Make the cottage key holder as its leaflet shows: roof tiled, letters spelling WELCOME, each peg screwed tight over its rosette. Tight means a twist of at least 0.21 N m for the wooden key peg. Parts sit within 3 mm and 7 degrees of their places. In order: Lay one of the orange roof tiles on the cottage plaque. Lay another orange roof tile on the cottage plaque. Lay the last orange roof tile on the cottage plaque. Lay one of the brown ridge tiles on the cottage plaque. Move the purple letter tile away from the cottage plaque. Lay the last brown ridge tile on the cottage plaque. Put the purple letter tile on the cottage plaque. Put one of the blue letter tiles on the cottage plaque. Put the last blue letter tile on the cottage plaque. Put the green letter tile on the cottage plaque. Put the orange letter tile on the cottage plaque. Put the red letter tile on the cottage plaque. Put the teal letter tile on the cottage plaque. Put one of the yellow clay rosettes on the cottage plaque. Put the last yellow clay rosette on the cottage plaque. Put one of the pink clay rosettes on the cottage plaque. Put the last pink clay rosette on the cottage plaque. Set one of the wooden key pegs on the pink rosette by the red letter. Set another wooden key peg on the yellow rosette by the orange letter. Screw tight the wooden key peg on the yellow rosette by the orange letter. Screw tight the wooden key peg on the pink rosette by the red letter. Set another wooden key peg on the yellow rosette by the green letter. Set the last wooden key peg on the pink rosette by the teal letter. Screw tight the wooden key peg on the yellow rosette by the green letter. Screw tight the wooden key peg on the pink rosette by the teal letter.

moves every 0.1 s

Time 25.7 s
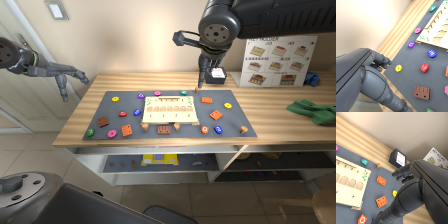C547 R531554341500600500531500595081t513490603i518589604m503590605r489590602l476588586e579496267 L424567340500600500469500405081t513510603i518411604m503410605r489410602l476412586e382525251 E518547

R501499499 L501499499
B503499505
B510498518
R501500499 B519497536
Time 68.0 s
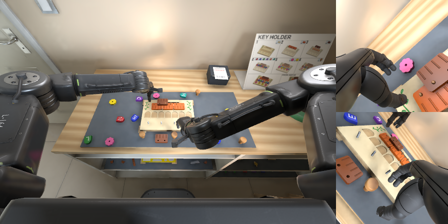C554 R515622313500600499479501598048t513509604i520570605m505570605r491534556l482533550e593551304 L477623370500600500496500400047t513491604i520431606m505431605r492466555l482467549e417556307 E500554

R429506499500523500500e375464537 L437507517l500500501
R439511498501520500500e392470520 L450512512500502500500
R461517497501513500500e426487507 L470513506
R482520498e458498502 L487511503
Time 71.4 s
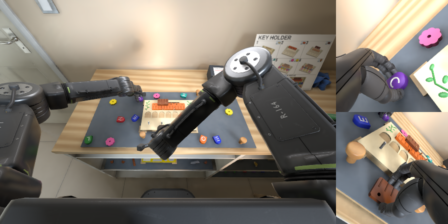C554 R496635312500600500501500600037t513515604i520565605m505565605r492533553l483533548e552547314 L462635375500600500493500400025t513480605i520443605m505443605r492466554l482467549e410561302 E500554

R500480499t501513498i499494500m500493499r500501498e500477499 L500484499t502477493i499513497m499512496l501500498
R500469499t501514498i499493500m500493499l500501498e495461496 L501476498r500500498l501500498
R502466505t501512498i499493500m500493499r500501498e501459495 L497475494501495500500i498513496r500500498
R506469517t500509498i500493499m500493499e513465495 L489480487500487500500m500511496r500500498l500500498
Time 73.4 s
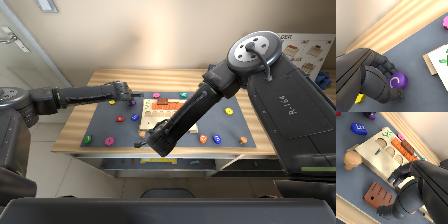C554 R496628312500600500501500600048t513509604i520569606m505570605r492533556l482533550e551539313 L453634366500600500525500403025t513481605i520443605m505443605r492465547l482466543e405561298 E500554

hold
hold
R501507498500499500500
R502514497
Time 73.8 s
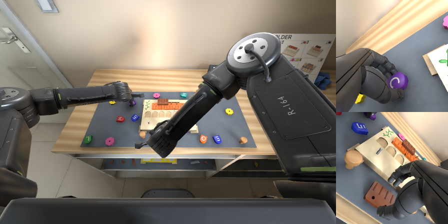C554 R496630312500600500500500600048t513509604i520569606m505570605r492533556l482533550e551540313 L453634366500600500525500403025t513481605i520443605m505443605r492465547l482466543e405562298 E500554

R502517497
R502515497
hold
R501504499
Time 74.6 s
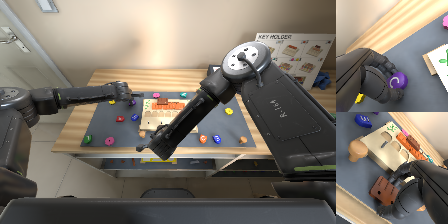C554 R496634311500600500500500600047t513509604i520569606m505569605r492533556l482533550e550544313 L453634366500600500525500403025t512480605i521443606m505443606r492464547l482465543e405562298 E500554

R500500500t500506500i500495500m500494500 L501499499500499500500t501488497i499506498m500506498
R500500501i500489500m500489500 L501499499500498500500t501500500i499500500m500501500r500501500l500501500
R500500501500501500500t500506500m500495500 L501499499500499500500t501501500i499499500m500499500
Rt500499500m500500499 L501499499500501500500t501501500i500498500
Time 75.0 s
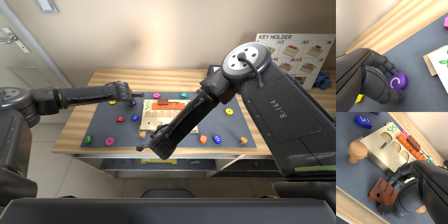C554 R496634312500600500500500600038t513512604i520562606m505563606r492533556l482533550e550545313 L453634366500600500526500404028t512483605i520442606m506442606r492465547l481466543e405562298 E500554

Rt500509499i499497499m500497499r500500499 Lt500501500i500498500m499498500
R501498498t501519497i499494498m500492498r500500498l501501498 Lt500502500i500497500m499497500
R501492498t502526494i499490497m500489497r500500497e499493499 Lt500504500i500495500m500495500r500500503l500500501
R501484499t502523495e502486499 L501497499t500502500r500501503l501501504
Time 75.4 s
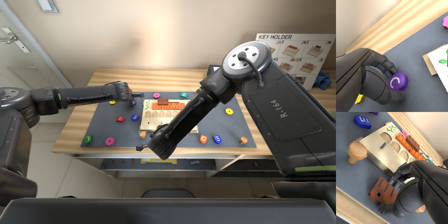C554 R496634312500600500501500600036t513514604i520563605m505563605r492533554l482533548e550544313 L453634366500600500525500403034t512485605i520439606m505439606r492465548l481466543e405562298 E500554

R501474499t502523495i499488498m500488497r500500498l500500498e504478498 L501490499m500498499r500501506
R501467501r500500498e507469497 L500483499500502500500
R505468511r500500498l500500498e510467495 L501482499500510500500r500500502l501501502
R509473526e519471495 L501486499500522500500r500500502l500501502
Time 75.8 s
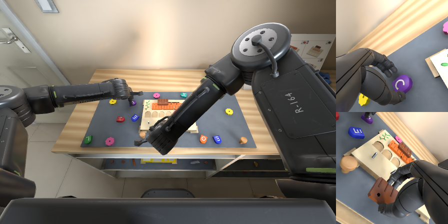C554 R496624313500600500501500600036t513514604i520562606m506562605r492533551l482533546e551536313 L453630366500600500520500402037t512486605i520436606m505437605r492466553l482467547e403560297 E500554

R515483546t502524494r500500498l500500498e530481496 L502492499500538500500l500501502e487487490
R519490562e543500499 L502495499500549500500r500500502
R524496573e547514500 L502496499500552499500l500500501
R526499578m499488496r500501498l500501499e541514499 L502496500500548499500
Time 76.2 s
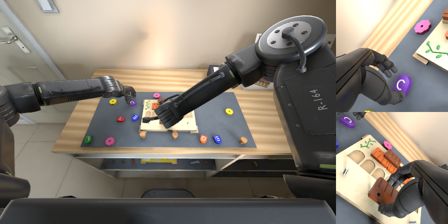C554 R501621330500600499501501600035t513514604i520562606m506562605r492533549l482533544e563533312 L453629366499600499476499403037t512486605i520436606m505437605r492466555l482468549e399555294 E500554

R528500579e529510498 L502496501501541499500l500499501
R526501577 L501496501501536499500
R522505566e513520501 L501497500501533499500
R518511552e509526502 L501498500500533499500
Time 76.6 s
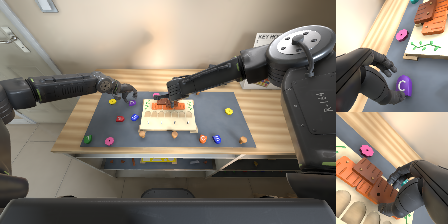C554 R510622357500600499501501600035t513514604i520562606m505562605r492534548l482534544e570537311 L453628366500600499434499425037t512486605i520436606m505437605r492466555l482467550e399553294 E500554

R512511532 L502499499500537500500
Rt503524494r500501499l500501499 L503499499500541499500
L503499498501540499500
L503499498501535498500
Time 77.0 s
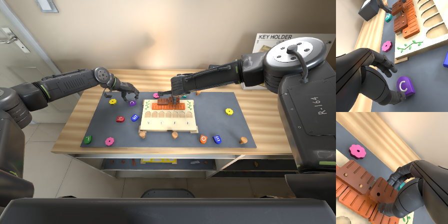C554 R512624363500600500501500600035t514514604i520562606m505562605r492535547l482535543e572541311 L454628367500600500408500460037t512486605i520436606m505437605r492466555l482467550e401560295 E500554

R501500499 L502500498501524499500
R501500499501500501500r499501500
hold
L501499499
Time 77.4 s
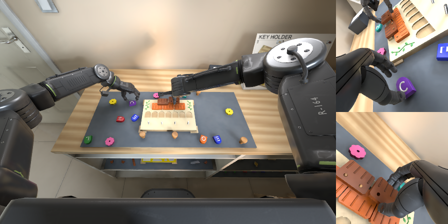C554 R512624363500600500501500600035t514514604i520562606m505562605r491536547l482535543e572542311 L454628367501600500403501475037t512486605i520436606m505437605r492466555l482467550e404563297 E500554

hold
hold
R501500499 L500500499t500505500i500495500m500495500
R501501499500499499500 L500503498500500501500t500507500i500493500m500492500
R501503500 L500505497
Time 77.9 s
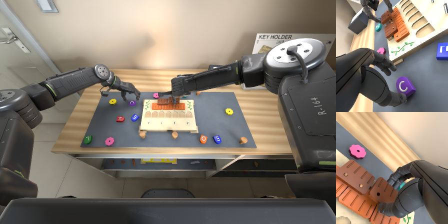C554 R512624363500600500500500600035t514514604i520562606m505562605r491536547l481535543e572542311 L454628367500600500403500475047t512490605i520431606m505431605r492466555l482467550e404563297 E500554

R501504499 L499506497
R501505499500499500500 L499506497500501500500
R501506499 L500506498
R501506499 L501506498
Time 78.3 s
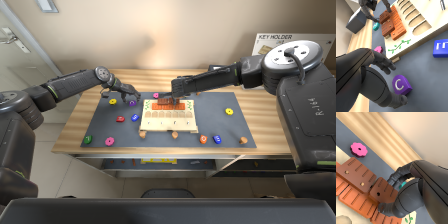C554 R512626363500600500499500600035t514514604i520562606m505562605r491536547l481535543e572543312 L454631366500600500403500476051t512492605i520429606m505429605r492466555l482467550e405564297 E500554

R501506499 L501506499
R500505499t501523494 L501506499
L501506498
L501505498
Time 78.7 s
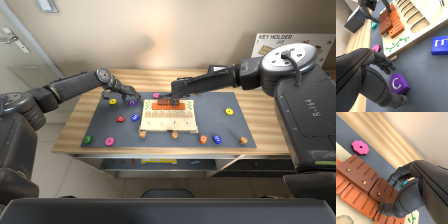C554 R512628363500600500499500600035t514514604i520562606m505562605r491536547l481535543e571545312 L454633366500600500403500476051t512492605i520429606m505429605r492466555l482467550e405565297 E500554

hold
hold
hold
R501500499500499500500t500518496i499491498m500491497 L501499500t500497499i500501499m500503500
Rt500506499i500497499m500497499 Lt500492499i500507499m500508500
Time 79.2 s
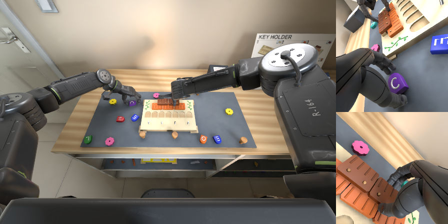C554 R512628363500600500499500600036t513514604i520562606m505562605r491536547l481535543e571545312 L454634366500600500403500476048t512491604i520430605m505430605r492466555l482467550e405566297 E500554

Rt500499500i500501500m500501500 Lt500488500i500512500m500512500
R501499499500501500500t500499500i500502500m500501500 Lt500489500i500512500m500511500
Rt500499500i500502500m500502500 Lt501495500i499502500m500501500
R501498499t500498500i500502500m500502500 L500498499t501487497i499503499m500503498r500500498l500500498
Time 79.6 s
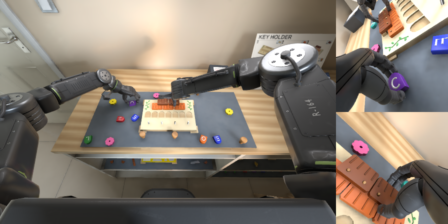C554 R512628363500600500499500600040t513511604i521565605m505564605r491536547l481535543e571545312 L454634366500600500403500476033t512484605i520438605m505438606r492466555l482467550e406566298 E500554

R501491499t500495500i500506500m500505500r500499501l500499501 L500494499t502478494i499507498m500507497l501500498
R503484497500498500500t500497500i500505500r500499504 L500487499i499510498m500510497r500500497
R511482487500488500500t499499500i500503500r500499503l500499503e520483494 L501479499t502480494i499513497m500512496l501500498e498488502
R523487474499476500500r500499506l501498504e544488486 L503474498500498500500r500500498
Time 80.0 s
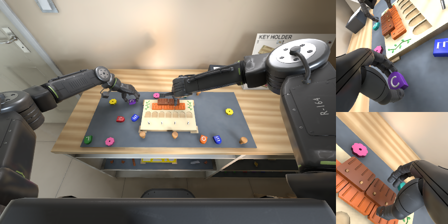C554 R513625362500600500496500600048t513508604i521570605m505569605r491535550l481534544e574542311 L454631366500600500403500476031t513481604i520438605m505438605r492466552l483467548e405564297 E500554

R539492458499460500500i499500500l501499505e572496473 L510474495500493501500r500500498l500500498
R551496446499447501500t500501500e588503459 L520477491500485501500t502479494m500511497r500500498l500500498
R556498441499442501500r500500502e587504450 L531484487500478501500
R553498442500443501500l500500501e572499449 L537490483500473500500i498511498r500500498l500500498
